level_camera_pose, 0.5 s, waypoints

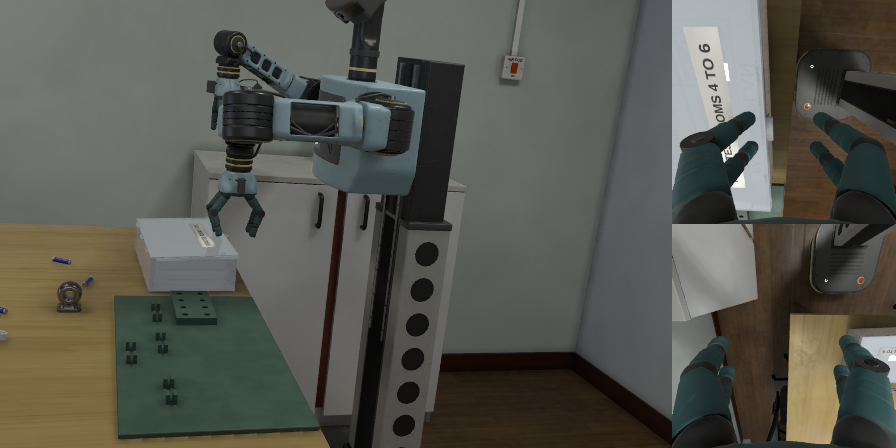R -270 253 2066, 0 100 0, 29 0 -96, 112, tips 19 -66 131, 19 66 131, -19 66 131, -19 -66 131. L -184 429 1699, 0 100 0, 95 0 32, 60, tips 18 38 131, 19 -38 131, -19 -37 131, -19 38 131. Base. Camera 525, 2 23 97, 99 -10 0
R433563766500600500529500404112t500500500i500500500m500500500r500500500 L454607675500600500595500532060t500500500i500500500m500500500r500500500 B500500500

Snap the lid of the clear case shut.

R432563766500600500529500404112 L454611675501600500595499532059
